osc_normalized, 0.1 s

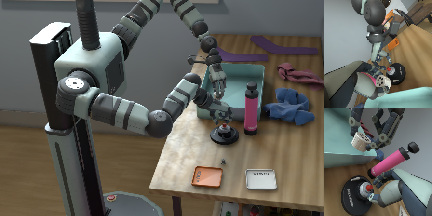R 492 123 77, 10 5 -99, 89 44 11, 24, tips 13 21 104, 20 56 105, 5 58 105, -8 35 50. L 454 222 135, 10 -15 -98, -54 82 -18, 26, tips 13 -19 105, 19 -58 106, 5 -58 105, -8 -36 47. Base. Camera 831 -1401 1158, -30 79 -54, 95 31 -7

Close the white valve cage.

[-0.041, -0.035, -0.013, 0.048, -0.096, 0.008, 0.36, 0.000, 0.000, 0.000, 0.000, 0.000, 0.000, 0.000, 0.000, 0.000, 0.000, 0.000, 0.000, 0.009, -0.023, -0.006, 0.011, 0.006, 0.000, 0.72, 0.000, 0.000, 0.000, 0.000, 0.000, 0.000, 0.000, 0.000, 0.000, 0.000, 0.000, 0.000, 0.000, 0.000, 0.000]
